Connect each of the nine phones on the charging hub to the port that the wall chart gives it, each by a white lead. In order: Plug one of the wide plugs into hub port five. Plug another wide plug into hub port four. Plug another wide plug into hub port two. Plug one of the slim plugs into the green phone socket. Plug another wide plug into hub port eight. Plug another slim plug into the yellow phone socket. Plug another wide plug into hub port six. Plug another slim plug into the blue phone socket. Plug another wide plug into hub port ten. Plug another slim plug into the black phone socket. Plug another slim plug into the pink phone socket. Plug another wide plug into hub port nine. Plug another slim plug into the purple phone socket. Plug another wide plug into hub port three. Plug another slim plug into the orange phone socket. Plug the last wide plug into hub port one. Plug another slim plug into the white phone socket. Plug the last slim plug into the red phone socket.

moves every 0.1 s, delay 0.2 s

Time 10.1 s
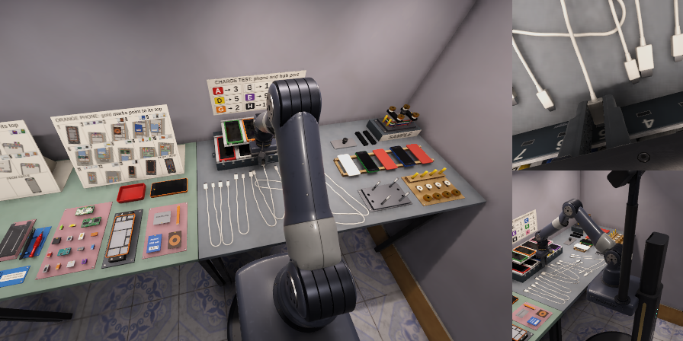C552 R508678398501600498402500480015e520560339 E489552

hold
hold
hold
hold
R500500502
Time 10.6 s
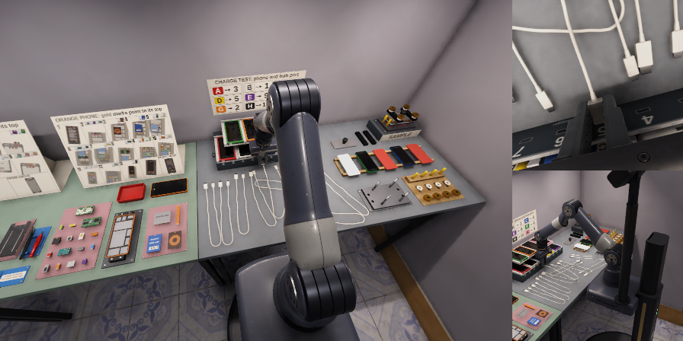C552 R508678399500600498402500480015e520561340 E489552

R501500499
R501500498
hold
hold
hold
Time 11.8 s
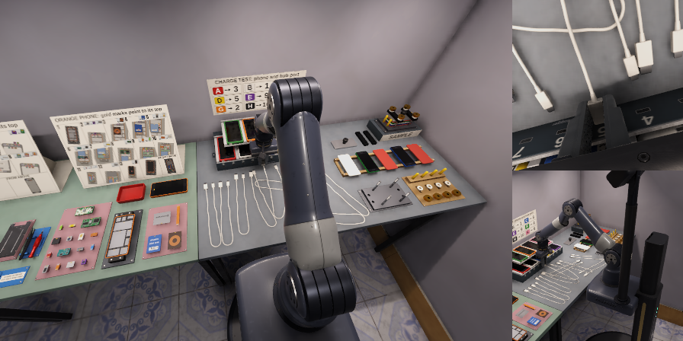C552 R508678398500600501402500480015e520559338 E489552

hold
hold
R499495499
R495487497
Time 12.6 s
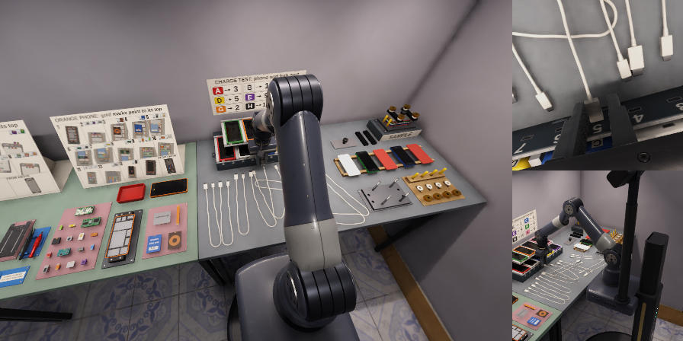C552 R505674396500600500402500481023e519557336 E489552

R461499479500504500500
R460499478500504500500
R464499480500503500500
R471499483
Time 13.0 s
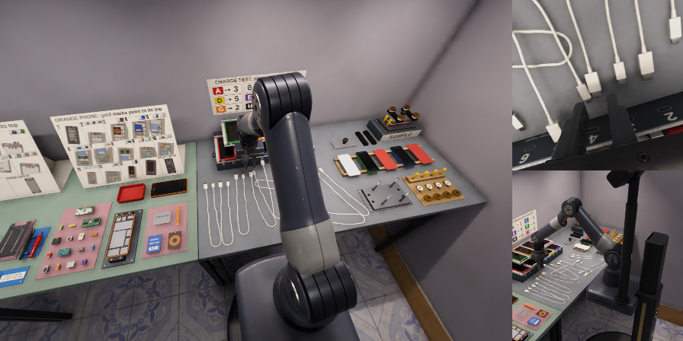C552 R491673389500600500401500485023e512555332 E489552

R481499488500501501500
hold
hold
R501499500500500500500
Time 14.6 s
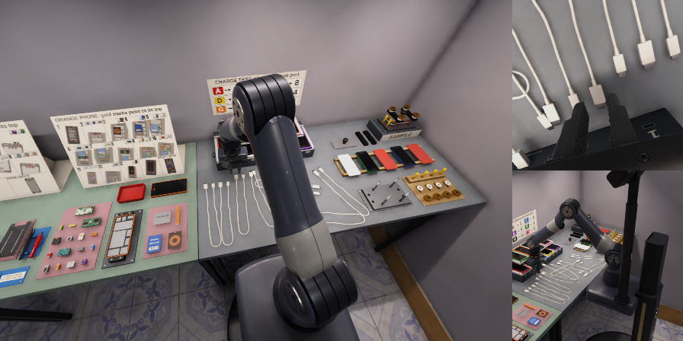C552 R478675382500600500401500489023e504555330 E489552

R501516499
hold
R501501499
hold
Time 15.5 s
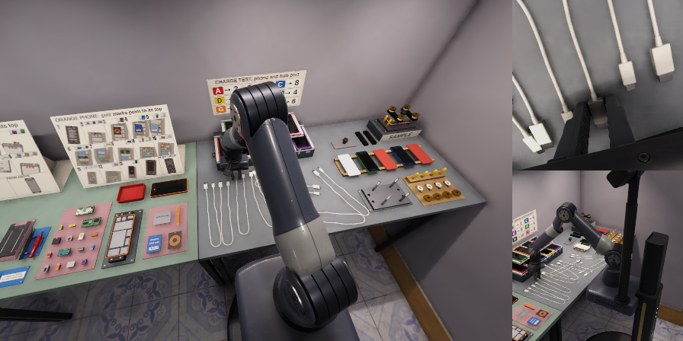C552 R478684382500600500401500489016e503560333 E489552

R501497499
R501492499
R507487503
R519486509500498500500
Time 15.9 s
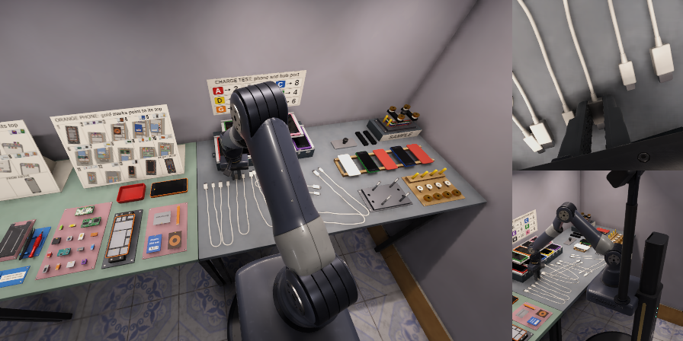C552 R478683382500600500401500489015e503560333 E489552

R530488514500496500500
R537491517500495500500
R536495516500495500500
R530499513500496500500
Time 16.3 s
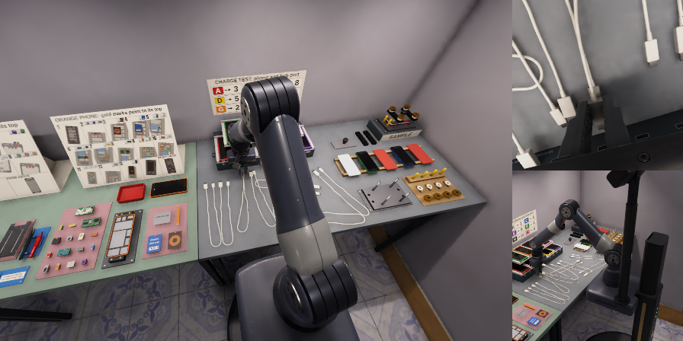C552 R490678388500600500401500484015e510557333 E489552

R519502508
R508501503
R502500500
hold
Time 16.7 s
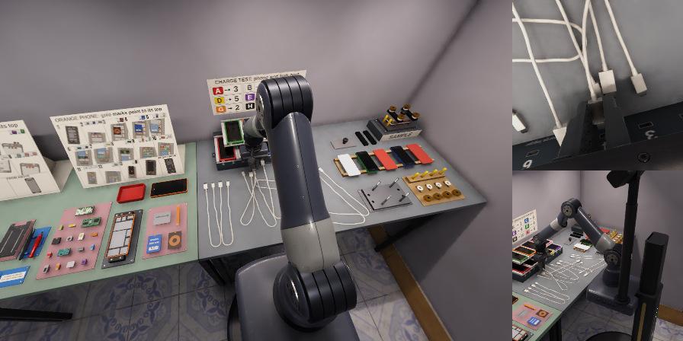C552 R498678392500600499402500480015e514558336 E489552

hold
R500499502
R499499504
R499499504
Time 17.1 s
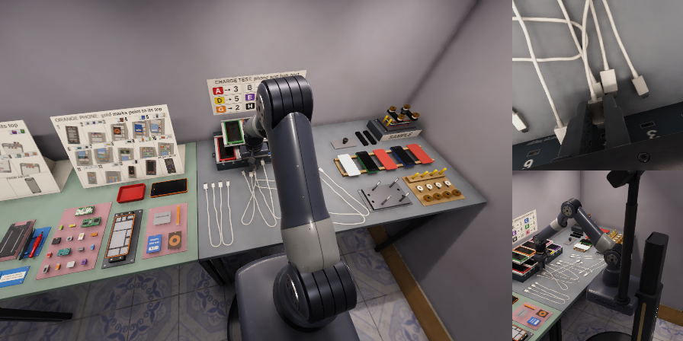C552 R498678392500600500402500480015e515558336 E489552

R499498505
R499499506
R499499508
R499499510
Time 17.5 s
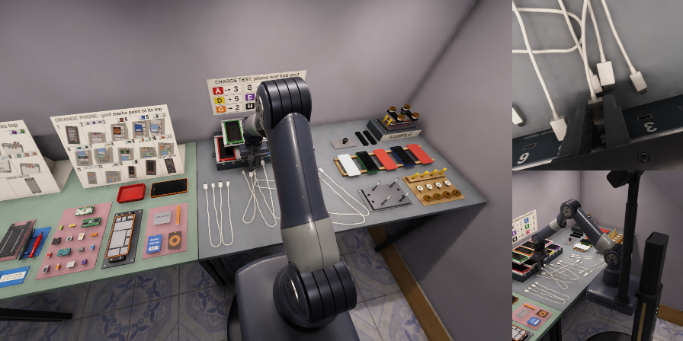C552 R498678394500600499402500480015e514559337 E489552

R498500511
hold
hold
R499500506
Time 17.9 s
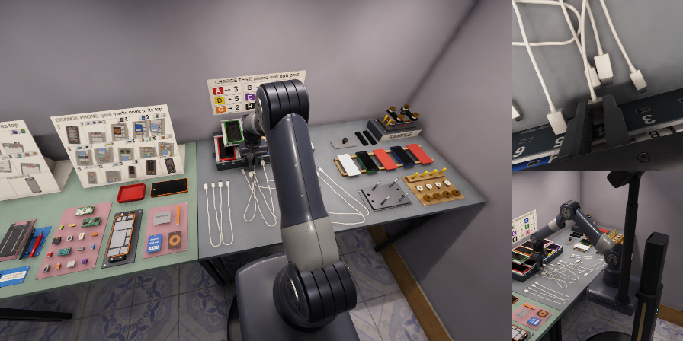C552 R497678397500600498402500480015e514561339 E489552

hold
hold
hold
R500500502
R501500499
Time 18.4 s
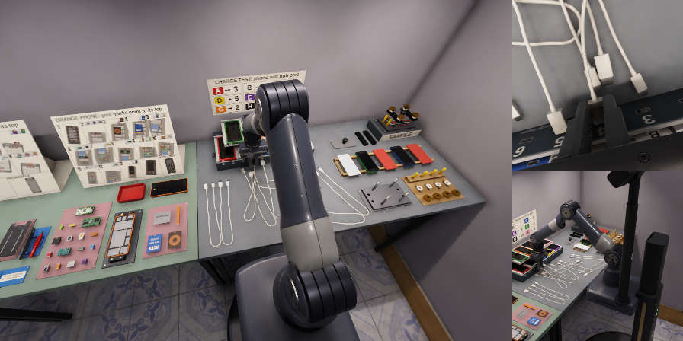C552 R497678397500600498402500480015e514561339 E489552

R501500498
hold
R501499498
hold
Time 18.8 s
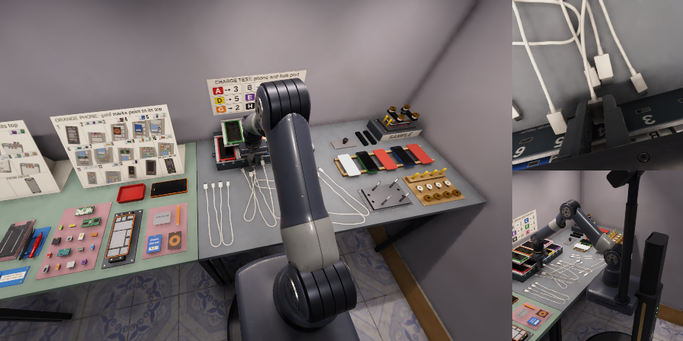C552 R497678396500600500402500480015e514560337 E489552

R501499498500500500510
R501499498500500500508
hold
hold
R500498499
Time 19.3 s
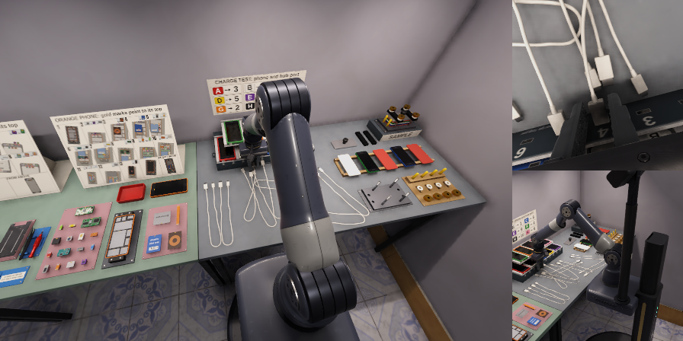C552 R497678396500600500402500480023e514560337 E489552

R496490496
R490483492
R481486486500501500500
R472494480
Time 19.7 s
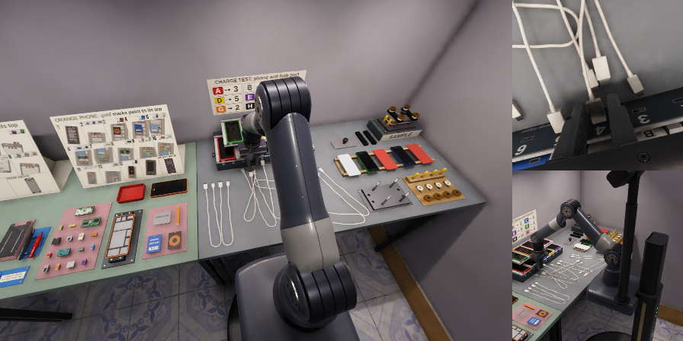C552 R495674394500600500402500480023e514557335 E489552

R464499475500501500500
R458499471500502500500
R455499469500502500500
R456499469500502500500
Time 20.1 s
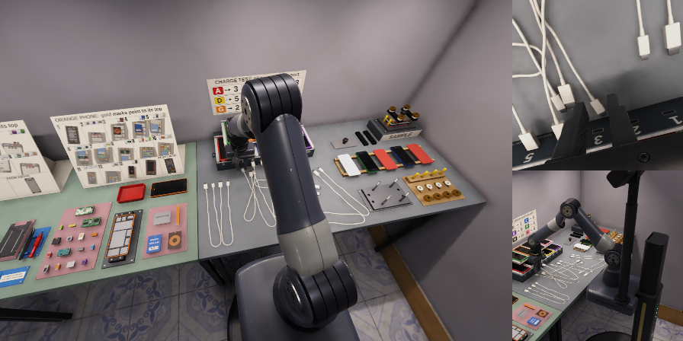C552 R482673386500600500402500482023e508555331 E489552

R463499473
R471499479500501501500
R484499489
R496499496
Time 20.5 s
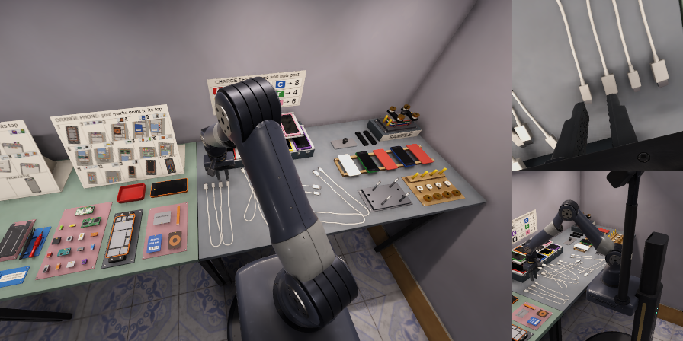C552 R464673373501600500401501484023e498553324 E489552

hold
hold
R502516499
R502530499
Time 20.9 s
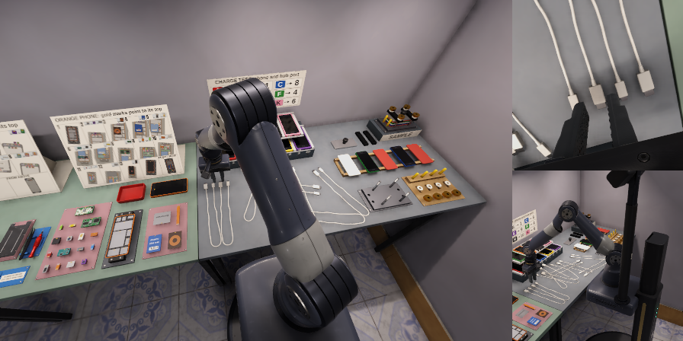C552 R461673371500600500401500485023e496553323 E489552

R501528500
R501516500
R501506499
hold
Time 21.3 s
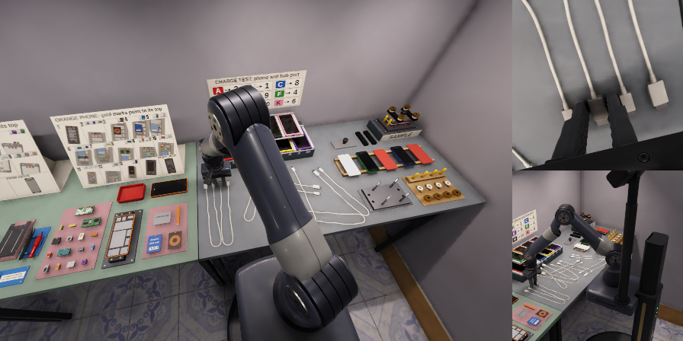C552 R462684371500600500401500485023e493559327 E489552

hold
R501500499500500500477
hold
hold
hold
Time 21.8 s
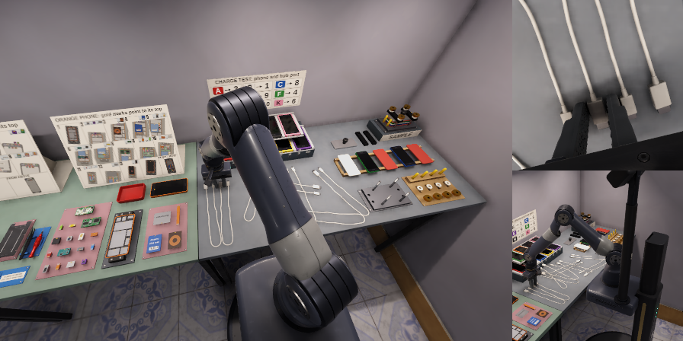C552 R462684371500600500401500485018e493559327 E489552

R501497499
R501491499
R506487505
R515486515500499500500
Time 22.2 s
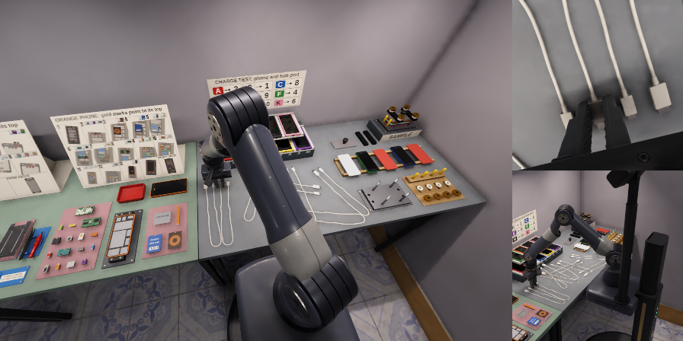C552 R462684371500600500401500485015e493559327 E489552

R523488524500498500500
R528491528500497500500
R527495527500497500500
R522500522
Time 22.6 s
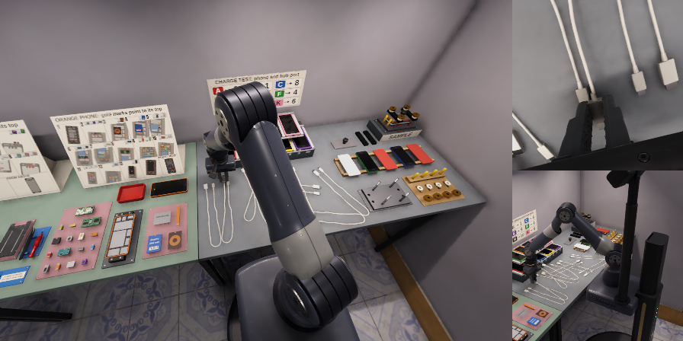C552 R467678377500600500401500483015e498557328 E489552

R515501514
R507500506
hold
hold
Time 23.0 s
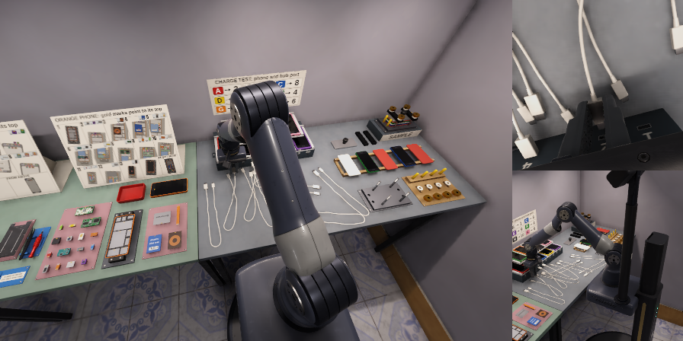C552 R477678387500600500402500481015e503559333 E489552

hold
hold
R500500501
R499500503
R499500504
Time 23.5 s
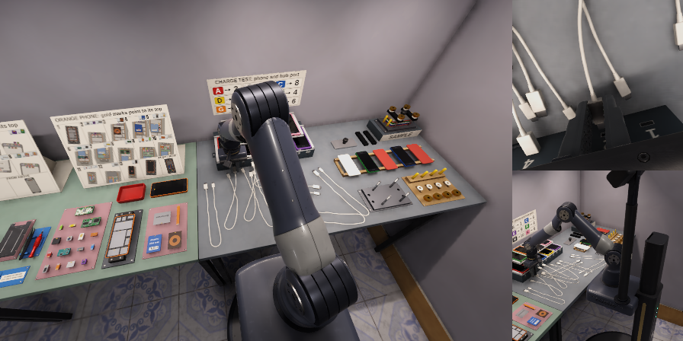C552 R477678388500600500402500481015e503559333 E489552

R499499505
R499499507
R499499508
R499500510
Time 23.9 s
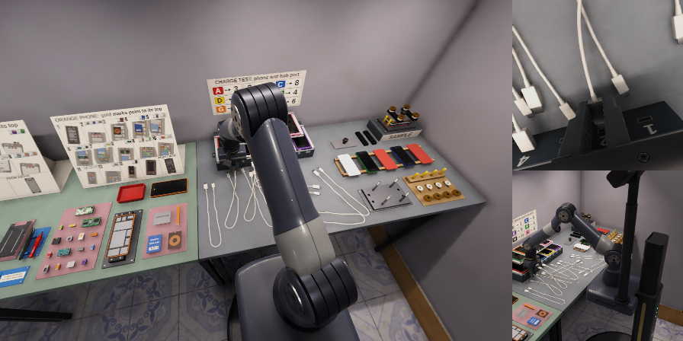C552 R476678389500600500402500481015e503561334 E489552

R498500511
hold
R499500506
hold
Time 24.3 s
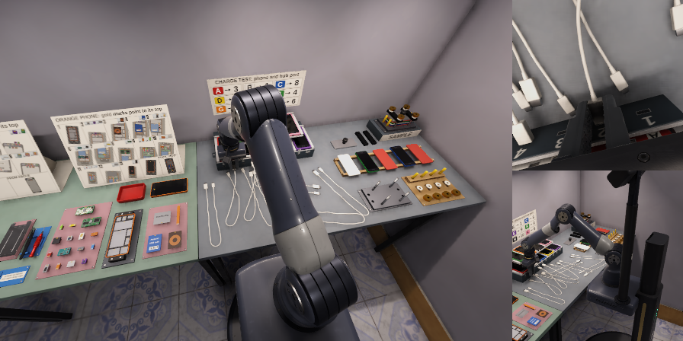C552 R475678392501600498402500481015e502563336 E489552

hold
R500500502
R501500498
R501500497
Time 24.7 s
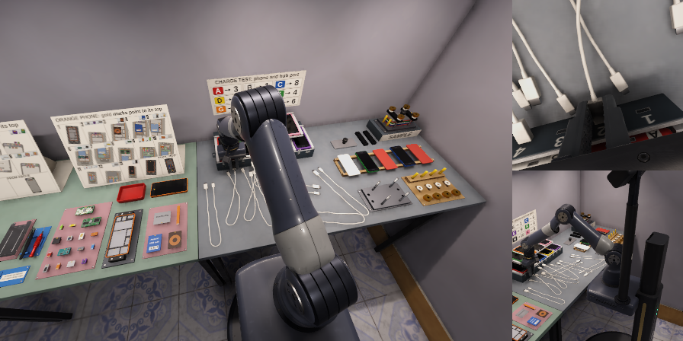C552 R475678392501600498402500481015e502563336 E489552

hold
hold
R501500498500499500510
R501500498500499500508
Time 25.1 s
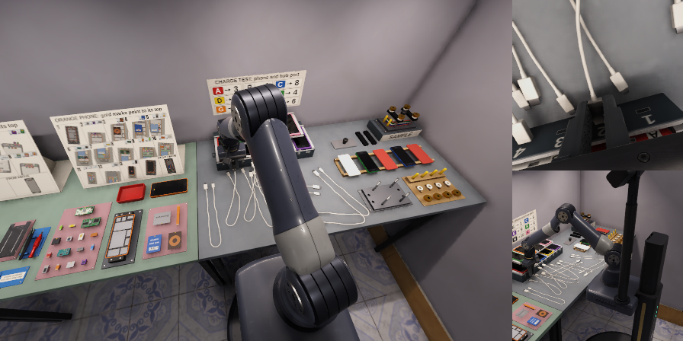C552 R476678392500600500402500481015e503562335 E489552

hold
hold
R502495499
R504488499500499500500
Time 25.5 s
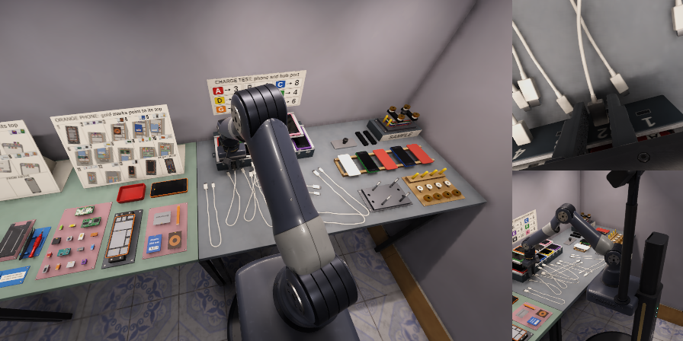C552 R476678391500600500402500480023e503562335 E489552

R508485499500495500500
R514488499500490500500
R519494498500487500500
R520498498500487500500
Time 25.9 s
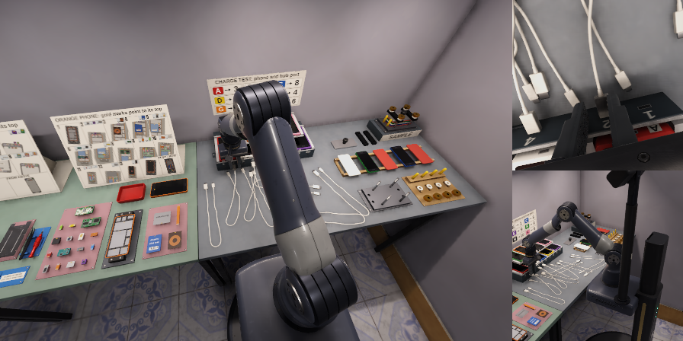C552 R478674391500600500403500474023e504559333 E489552

R516499498500490500500
hold
R502499499500499500500
hold
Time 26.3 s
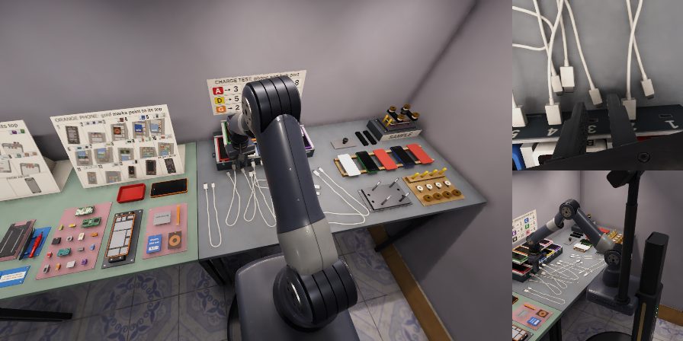C552 R485673391500600500409500459023e508557333 E489552

hold
R507499490500509500495
R513499481500516500500
R511499485500512500500
hold
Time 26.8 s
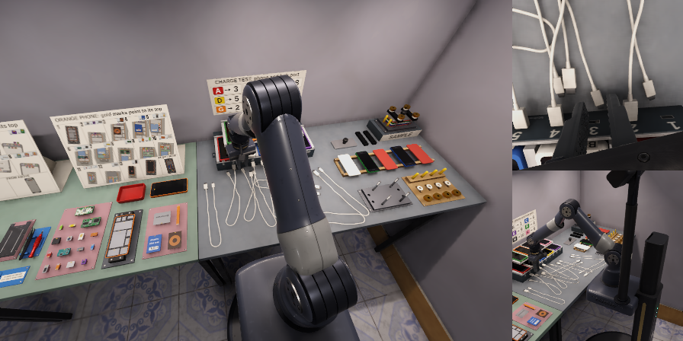C552 R486673389500600500407500463018e509556332 E489552

hold
hold
hold
hold
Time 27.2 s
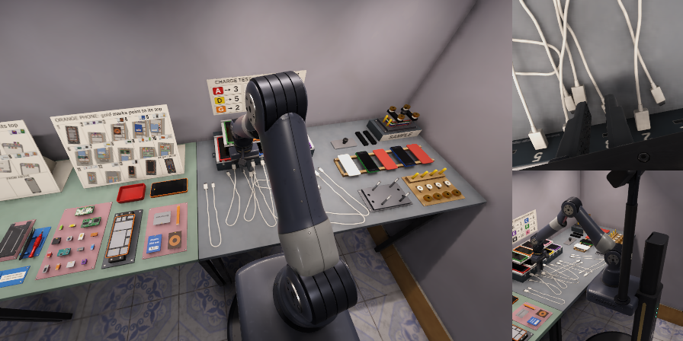C552 R489673386500600500404500473018e510554330 E489552

R498507504500495500500
R495515510500490500500
R493518512500489500500
R494518511500491501500
R497516507
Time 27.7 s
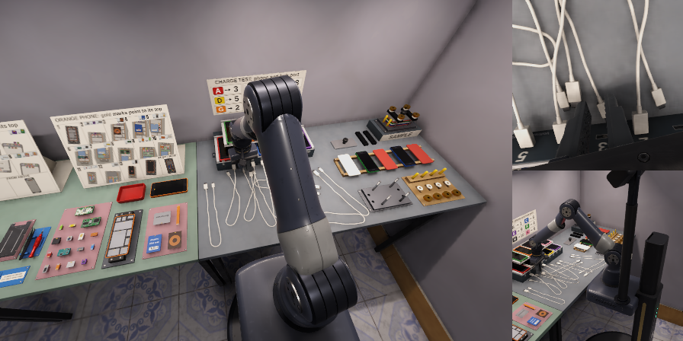C552 R487677389500600500407500464018e509557333 E489552

R500512502
R501506499501500500500
hold
hold
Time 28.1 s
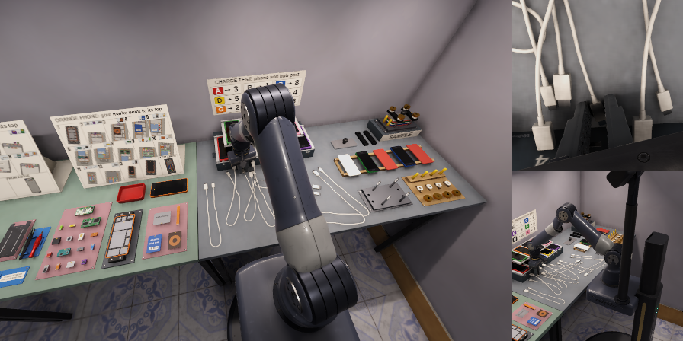C552 R486684391500600500409500459018e507563337 E489552

R501500499500500500482
hold
hold
hold
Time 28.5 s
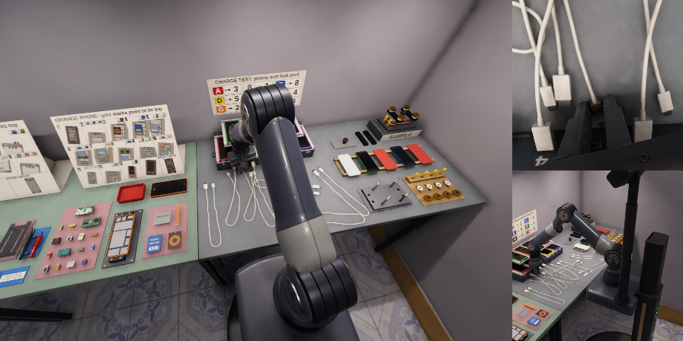C552 R486684391500600500409500459012e507563337 E489552

R501499499
R500494499
R500487499
R501475499
R501466500
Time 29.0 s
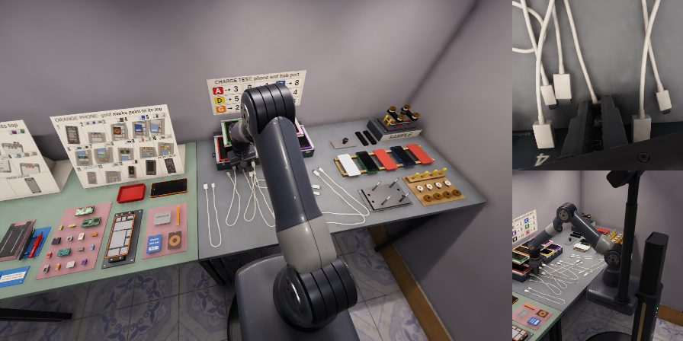C552 R485682391500600500409500459011e507562337 E489552

R499462502500504500500
R497463505499508500500
R492469512499512500500
R487476519500514500500
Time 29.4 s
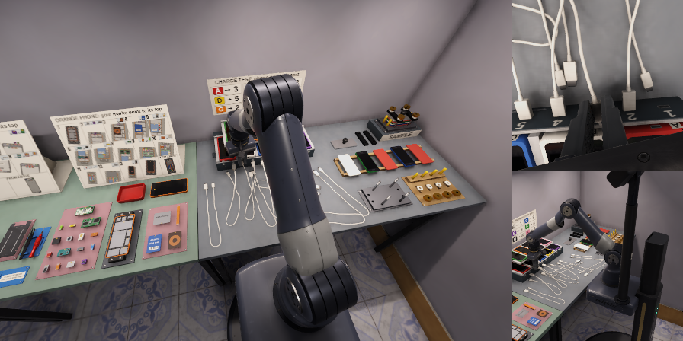C552 R485668392500600500407500463011e509556332 E489552

R485483522500511500500
R487487520500506500500
R493493511
R498498503501501500500
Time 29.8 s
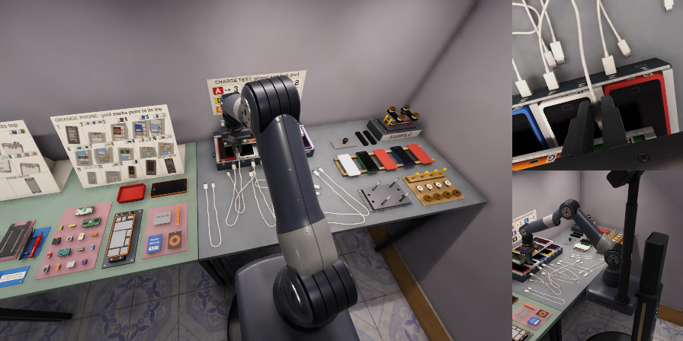C552 R479658402500600499402500479011e507558333 E489552

hold
R501499499
hold
R502499499
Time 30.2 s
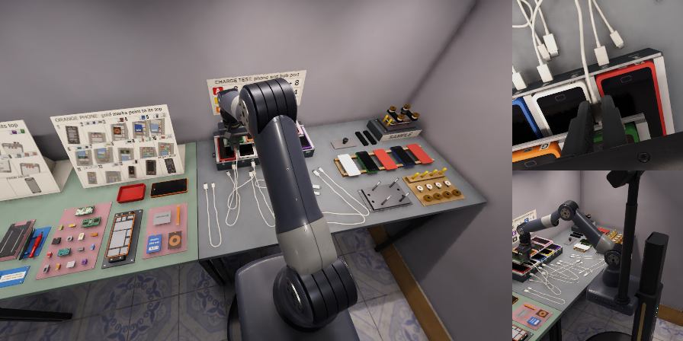C552 R478658402500600500402500480011e507558333 E489552

R503499502
R504498504
R503499505
R501499505
R500499505
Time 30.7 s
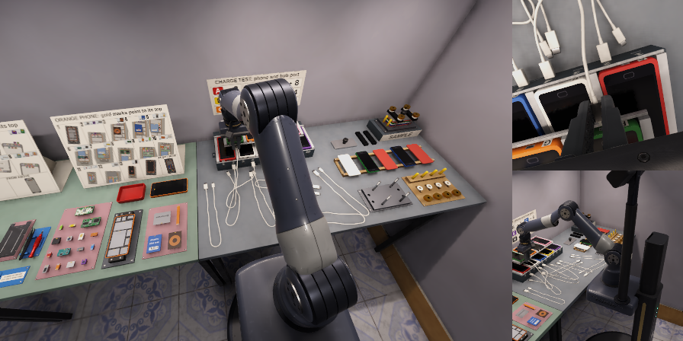C552 R479657404500600500402500480011e507559334 E489552

R499499506
R499499508
R499499510
R499499508
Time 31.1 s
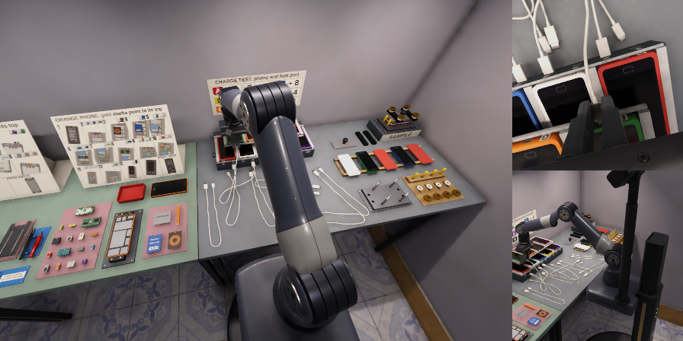C552 R478657406500600499402500480011e507561336 E489552

hold
hold
R500500502
R501500498
hold
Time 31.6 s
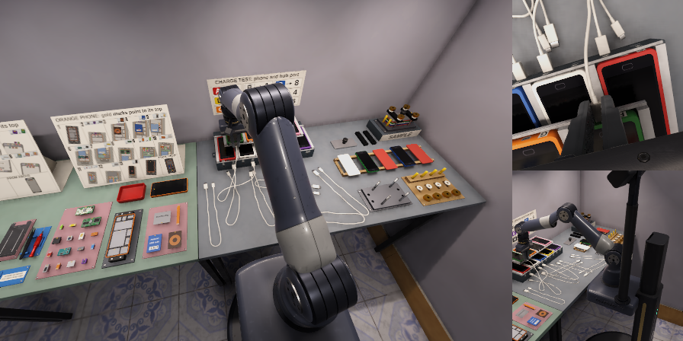C552 R478657407501600498402500480011e507562337 E489552

R501499498
R501499498
hold
R501499498500500500510
R501499499500500500507
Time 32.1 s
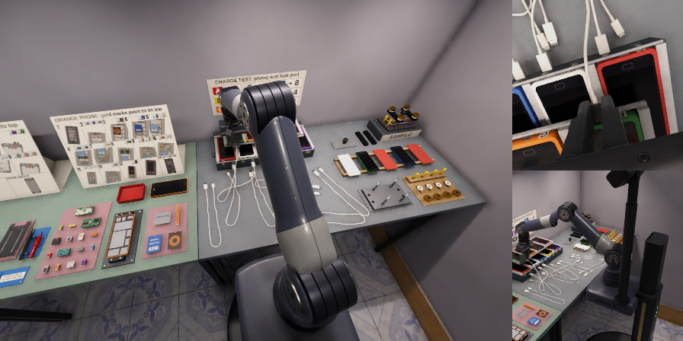C552 R478657406500600500402500480011e507561335 E489552

R501499499
hold
R501498499
R503489499
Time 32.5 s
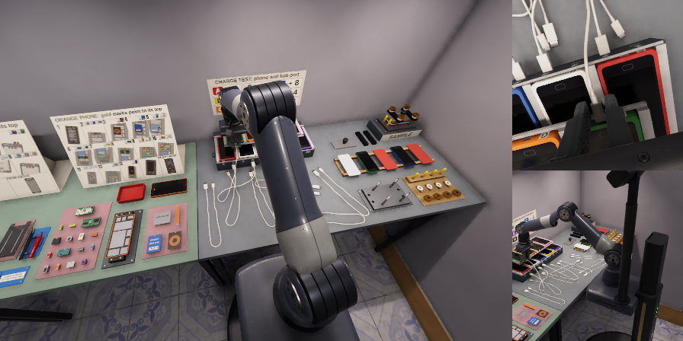C552 R478657406500600500402500480018e507561335 E489552

R507480498
R516483496
R525492494499499500500
R536501492
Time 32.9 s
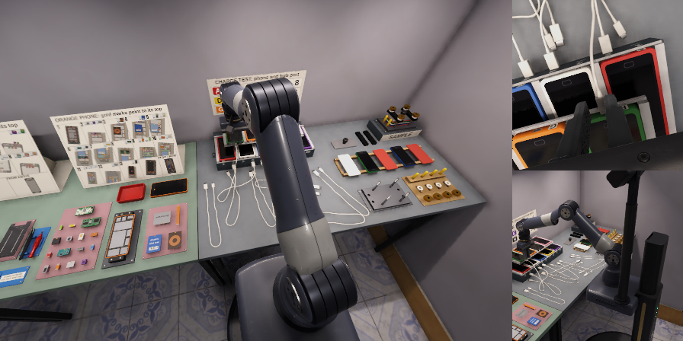C552 R480652406500600500402500480018e508558334 E489552

R543508490500498500500
R546514490
R547517489500498500500
R548519489500498500500
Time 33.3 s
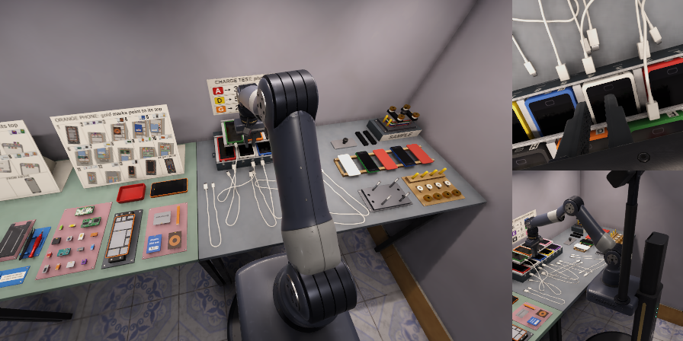C552 R499655402500600500402500478018e517552332 E489552

R547518490500498500500
R547518490500498500500
R547518489
R546518489500499500500
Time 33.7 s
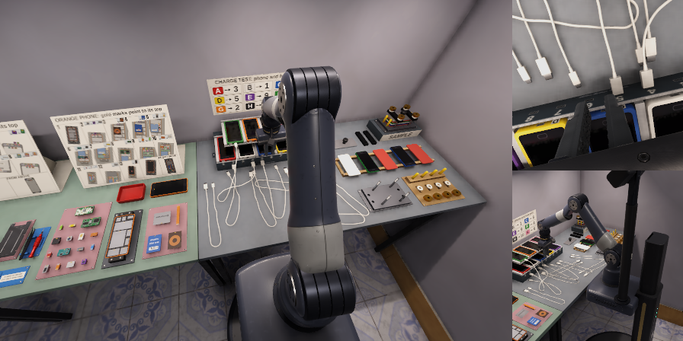C552 R520664398500600500403500475018e527552332 E489552

R545517490500498500500
R538514491
R530511493
R517506496
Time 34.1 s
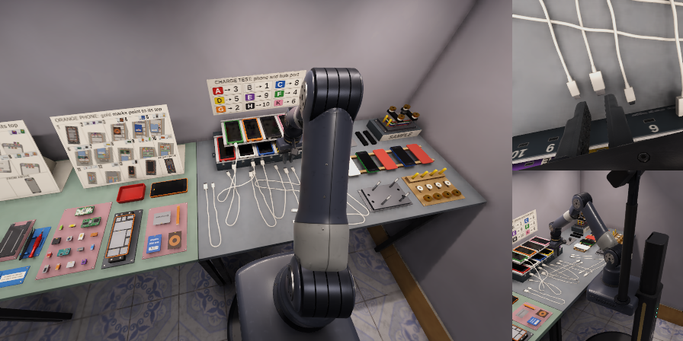C552 R537670395499600500404499473018e535552333 E489552

hold
hold
hold
hold
